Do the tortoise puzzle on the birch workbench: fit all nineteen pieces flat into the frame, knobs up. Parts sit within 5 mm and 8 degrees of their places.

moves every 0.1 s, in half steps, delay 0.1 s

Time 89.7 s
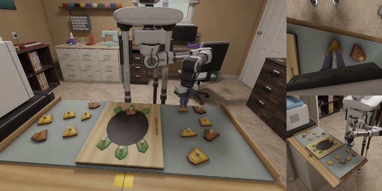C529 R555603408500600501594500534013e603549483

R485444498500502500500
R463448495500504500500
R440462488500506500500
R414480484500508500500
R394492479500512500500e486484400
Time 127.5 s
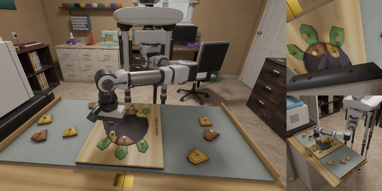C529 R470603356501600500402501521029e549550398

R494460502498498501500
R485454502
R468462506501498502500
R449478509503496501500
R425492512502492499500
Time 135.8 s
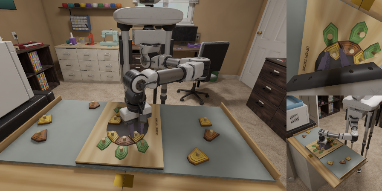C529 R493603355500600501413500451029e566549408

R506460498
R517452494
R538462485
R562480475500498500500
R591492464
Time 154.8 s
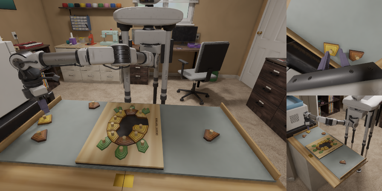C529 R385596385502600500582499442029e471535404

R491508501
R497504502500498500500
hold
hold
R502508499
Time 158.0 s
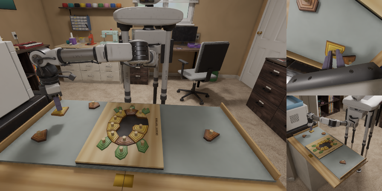C529 R412592383500600500548500412013e505529395

R634502495500570500500
R635502493502572499500
R635500493502572499500
R635500493502570499500
R636502494500570500500
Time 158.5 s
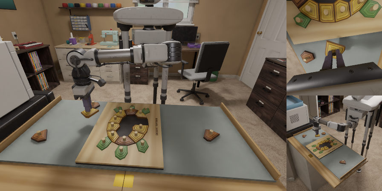C529 R446592382500600500487500401013e538531398

R636502494500570500500
R633502494501570497500
R633500494501570497500
R631502493502568499500
R617500494500560500500
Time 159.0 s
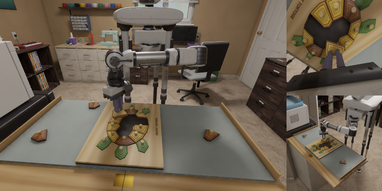C529 R480592381500600500432500427013e568538412

R597502496500552500500
R567506498500536500500
R541514498502522499500e528524522
R518524498501510497500e510522505
R506534498e504520500
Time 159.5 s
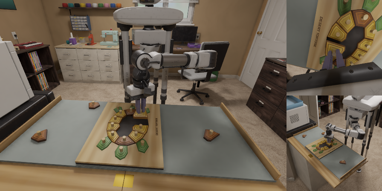C529 R499594380499600501411500454013e579545421

R500532500
R500522500
R500512500
R500504500
hold
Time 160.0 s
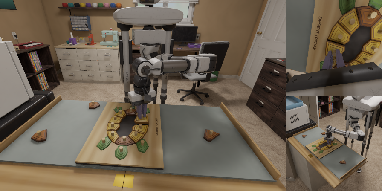C529 R499600380500600501411501455013e579547420

hold
R500502500
R500506500
R500510500
R500512500
R500512500
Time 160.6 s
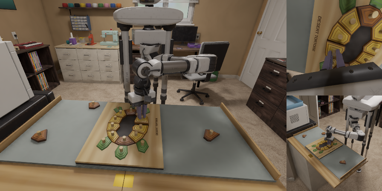C529 R499601380500600501411501455013e579548420

R502510499
R502508499
R502506499
R501504502500500500516
hold
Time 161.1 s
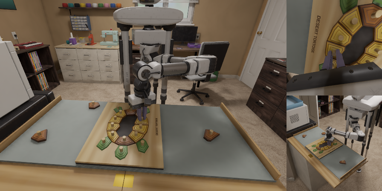C529 R499604380500600501411500455013e580549420

hold
hold
hold
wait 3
R500490500
R500478500
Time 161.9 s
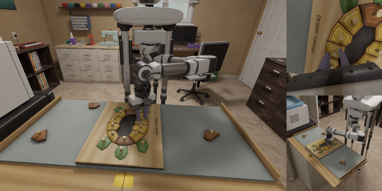C529 R499604380500600501411501455029e580549421

R506462498
R514454496
R534462490500498500500
R554478485500496500500
R581492479500496500500
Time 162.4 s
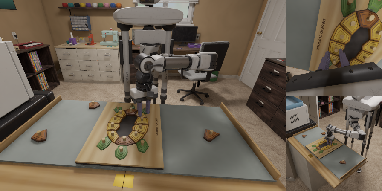C529 R504595378500600501411500454029e582545424

R600498475500496500500
R611500470500494500500
R614500470500492500500
R614500470
R614500470499494498500
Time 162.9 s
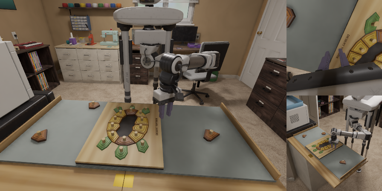C529 R530594371499600501414500449029e592547438

R614500470499494498500
R614500470500492500500
R614502470500492500500
R608504472499494498500
R589510476499496498500
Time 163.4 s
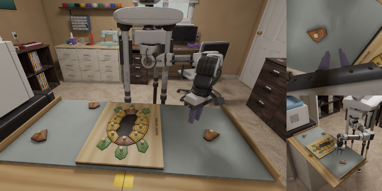C529 R559594363499600501417500445029e596549445

R569514482499496498500
R545516488
R525514494
R510508496
hold
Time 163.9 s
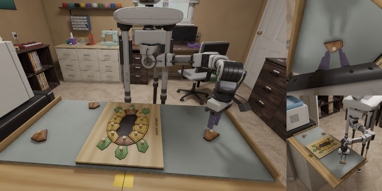C529 R572598360500600501418500443029e596550446

hold
hold
R497508499
R497518499
R499530498
R500534500
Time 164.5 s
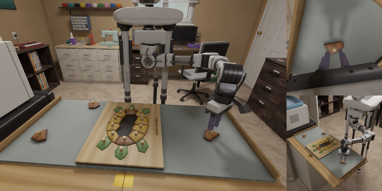C529 R572600360500600500418500443029e596552446

R500530500
R500520500
R500510500
hold
hold
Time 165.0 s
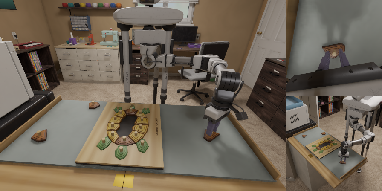C529 R572606360500600500418500443029e597554446

R500500500500500500471
hold
hold
hold
hold
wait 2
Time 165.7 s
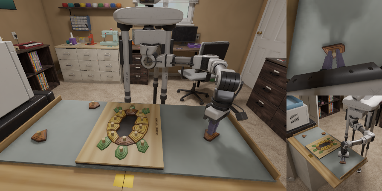C529 R572606360500600500418500443013e597554446

hold
R500488500
R497476499
R493456500500496500500
R485442502500490500500
R467444507500478500500
R443460510502464499500
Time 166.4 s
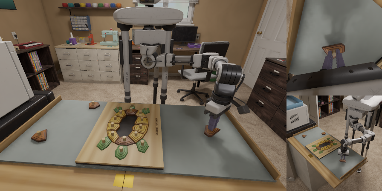C529 R570596360500600500421500439013e596548446

R416480513502448499500
R398494518500436500500e489492479
R387500520500428500500
R382500520501424502500
R381500518500424500500
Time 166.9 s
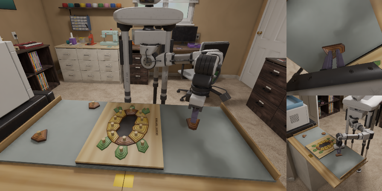C529 R547592364501600501462501408013e592544439

R381500521498424501500
R382500520498424501500
R384500522501424502500
R382500520500424500500
R381500521500424500500
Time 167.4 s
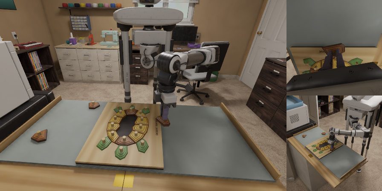C529 R517593370501600501527501404013e582537427

R381500521498424501500
R385500521498426501500
R399500517500434500500
R415500516500444500500
R443506510500460500500
